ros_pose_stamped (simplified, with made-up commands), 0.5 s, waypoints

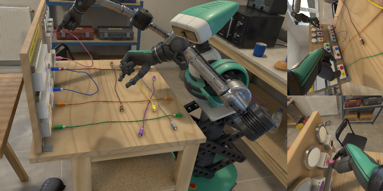R 773 -221 215, 66 21 -72, -7 -94 -34, 0, tips 13 37 124, 16 59 125, 7 45 62, -10 43 56, -22 42 51. L 549 266 180, 66 24 -71, -35 94 0, 18, tips 16 -24 125, 15 -70 125, 6 -43 74, -10 -40 66, -21 -39 60. Base. Camera 715 1016 569, -26 -83 -50, -96 25 9
right_pose: {position: {x: 0.7732, y: -0.2213, z: 0.2147}, orientation: {x: -0.922, y: 0.091, z: -0.345, w: 0.148}}
right_gripper: {position: 0.0000}
right_thumb: {thumb_x: 0.0132, thumb_y: 0.0368, thumb_z: 0.1241}
right_index: {index_x: 0.0156, index_y: 0.0588, index_z: 0.1255}
right_middle: {middle_x: 0.0069, middle_y: 0.0449, middle_z: 0.0624}
right_ring: {ring_x: -0.0100, ring_y: 0.0434, ring_z: 0.0557}
right_little: {little_x: -0.0217, little_y: 0.0417, little_z: 0.0509}
left_pose: {position: {x: 0.5491, y: 0.2659, z: 0.1803}, orientation: {x: -0.163, y: 0.910, z: 0.065, w: 0.375}}
left_gripper: {position: 0.0180}
left_thumb: {thumb_x: 0.0156, thumb_y: -0.0237, thumb_z: 0.1246}
left_index: {index_x: 0.0152, index_y: -0.0700, index_z: 0.1253}
left_middle: {middle_x: 0.0061, middle_y: -0.0435, middle_z: 0.0739}
left_ring: {ring_x: -0.0100, ring_y: -0.0405, ring_z: 0.0657}
left_little: {little_x: -0.0211, little_y: -0.0388, little_z: 0.0601}
base: {forward: 0.0000, left: 0.0000, turn_left: 0.000}

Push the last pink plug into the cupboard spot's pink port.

right_pose: {position: {x: 0.7841, y: -0.2143, z: 0.2108}, orientation: {x: -0.922, y: 0.090, z: -0.346, w: 0.149}}
right_thumb: {thumb_x: 0.0202, thumb_y: 0.0720, thumb_z: 0.1060}
right_index: {index_x: 0.0226, index_y: 0.0237, index_z: 0.1065}
right_middle: {middle_x: 0.0069, middle_y: 0.0449, middle_z: 0.0622}
right_ring: {ring_x: -0.0099, ring_y: 0.0433, ring_z: 0.0553}
right_little: {little_x: -0.0213, little_y: 0.0417, little_z: 0.0509}
left_pose: {position: {x: 0.5505, y: 0.2662, z: 0.1797}, orientation: {x: -0.163, y: 0.910, z: 0.065, w: 0.374}}
left_thumb: {thumb_x: 0.0155, thumb_y: -0.0238, thumb_z: 0.1246}
left_index: {index_x: 0.0150, index_y: -0.0697, index_z: 0.1253}
left_middle: {middle_x: 0.0066, middle_y: -0.0428, middle_z: 0.0733}
left_ring: {ring_x: -0.0100, ring_y: -0.0406, ring_z: 0.0657}
left_little: {little_x: -0.0209, little_y: -0.0387, little_z: 0.0601}
base: {forward: 0.0002, left: 0.0000, turn_left: 0.000}
